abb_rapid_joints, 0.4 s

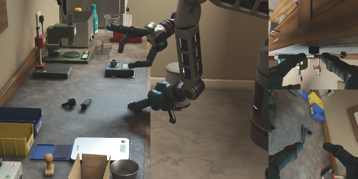R joints 57 45 32 121 109 27 -162, 744 -237 212, 74 53 -42, 57 -16 80, 60, tips 0 -46 231, 37 159 211, 0 42 234, -37 164 207. L joints -1 68 -7 122 146 58 69, 679 -73 37, 62 -60 -51, 70 71 2, 43, tips 0 37 231, 37 -160 211, 0 -34 234, -37 -161 209. Torso joints 230. Camera 655 1803 910, 2 -92 -39, -100 -3 2
T_ROB_R: MoveAbsJ [57.0,45.5,32.4,121.1,109.4,27.2,-161.9], vmax, fine, tool0;
T_ROB_R: g_MoveTo 59.8;
T_ROB_R: Set_thumb [0.0,-45.6,231.3];
T_ROB_R: Set_index [36.8,158.9,211.3];
T_ROB_R: Set_middle [0.0,42.5,234.4];
T_ROB_R: Set_ring [-36.8,164.0,206.9];
T_ROB_L: MoveAbsJ [-1.0,67.8,-6.6,121.6,146.1,58.3,69.0], vmax, fine, tool0;
T_ROB_L: g_MoveTo 42.6;
T_ROB_L: Set_thumb [0.0,36.7,231.5];
T_ROB_L: Set_index [36.8,-159.6,210.8];
T_ROB_L: Set_middle [0.0,-34.2,234.3];
T_ROB_L: Set_ring [-36.8,-161.3,209.4];
Set_torso [230.1];

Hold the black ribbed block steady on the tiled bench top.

T_ROB_R: MoveAbsJ [45.4,42.4,24.5,119.7,119.1,25.8,-173.1], vmax, fine, tool0;
T_ROB_R: g_MoveTo 60.0;
T_ROB_R: Set_thumb [0.0,-45.6,231.4];
T_ROB_R: Set_index [36.9,165.7,204.7];
T_ROB_R: Set_middle [0.0,42.8,234.5];
T_ROB_R: Set_ring [-36.9,164.2,206.8];
T_ROB_L: MoveAbsJ [-0.6,68.5,-6.6,121.0,145.7,58.3,69.0], vmax, fine, tool0;
T_ROB_L: g_MoveTo 43.9;
T_ROB_L: Set_thumb [0.0,37.7,231.6];
T_ROB_L: Set_index [36.9,-165.6,204.9];
T_ROB_L: Set_middle [0.0,-34.8,234.1];
T_ROB_L: Set_ring [-36.9,-165.3,205.3];
